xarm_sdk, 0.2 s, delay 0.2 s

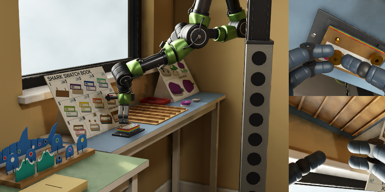R 382 -132 1002, 50 15 -85, -39 92 -7, 27, tips 0 -22 129, 12 21 130, -12 22 130. L 440 317 808, 0 0 -100, 9 -100 0, 8, tips 0 14 128, 12 -12 131, -12 -11 131. Base. Camera -15 2164 1270, 19 -97 -18, -98 -20 0
right.set_servo_cartesian([382.0, -131.7, 1002.0, -175.6, 31.4, -154.4])
right.set_gripper_position(182)
right.move_thumb(0.0, -22.5, 129.0)
right.move_index(11.5, 21.5, 130.3)
right.move_middle(-11.5, 21.9, 130.3)
left.set_servo_cartesian([440.1, 316.7, 808.4, 179.8, 0.0, 5.3])
left.set_gripper_position(52)
left.move_thumb(0.0, 13.6, 128.4)
left.move_index(11.5, -12.0, 130.9)
left.move_middle(-11.5, -10.6, 130.6)
base.move(0.0, 0.0, 0.0)

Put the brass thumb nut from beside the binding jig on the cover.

right.set_servo_cartesian([382.2, -131.6, 1001.9, -175.6, 31.4, -154.4])
right.set_gripper_position(184)
right.move_thumb(0.0, -23.4, 128.9)
right.move_index(11.5, 21.6, 130.3)
right.move_middle(-11.5, 22.0, 130.4)
left.set_servo_cartesian([448.3, 317.3, 805.2, 182.0, -0.4, 5.2])
left.set_gripper_position(0)
left.move_thumb(0.0, 10.7, 127.3)
left.move_index(11.5, -9.2, 129.7)
left.move_middle(-11.5, -8.6, 129.5)
